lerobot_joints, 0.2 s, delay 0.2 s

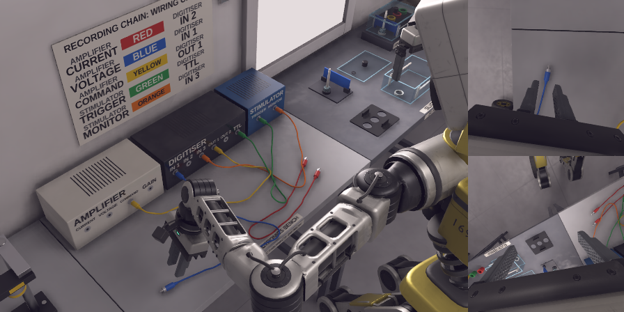R joints 125 43 -87 110 124 -105 73, 340 -150 1088, 0 0 -100, 0 100 0, 110. L joints 85 111 -92 115 -111 86 99, 241 580 857, -3 34 -94, 100 6 -1, 27. Torso joints 328. Base. Camera -405 785 1821, 64 -35 -69, -48 -88 0
{"right_j1.pos": 124.6, "right_j2.pos": 42.5, "right_j3.pos": -87.4, "right_j4.pos": 110.1, "right_j5.pos": 123.7, "right_j6.pos": -104.5, "right_j7.pos": 72.6, "right_grip.pos": 100, "left_j1.pos": 84.8, "left_j2.pos": 111.4, "left_j3.pos": -92.0, "left_j4.pos": 114.9, "left_j5.pos": -111.0, "left_j6.pos": 86.2, "left_j7.pos": 98.6, "left_grip.pos": 24, "t1.pos": 327.6, "forward.pos": 0.0, "left.pos": 0.0, "turn_left.pos": 0.0}

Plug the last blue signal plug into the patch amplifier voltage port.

{"right_j1.pos": 124.6, "right_j2.pos": 42.5, "right_j3.pos": -87.4, "right_j4.pos": 110.2, "right_j5.pos": 123.7, "right_j6.pos": -104.5, "right_j7.pos": 72.6, "right_grip.pos": 100, "left_j1.pos": 82.4, "left_j2.pos": 109.4, "left_j3.pos": -99.5, "left_j4.pos": 109.5, "left_j5.pos": -113.6, "left_j6.pos": 75.7, "left_j7.pos": 99.1, "left_grip.pos": 24, "t1.pos": 327.7, "forward.pos": 0.1, "left.pos": 0.0, "turn_left.pos": 0.0}
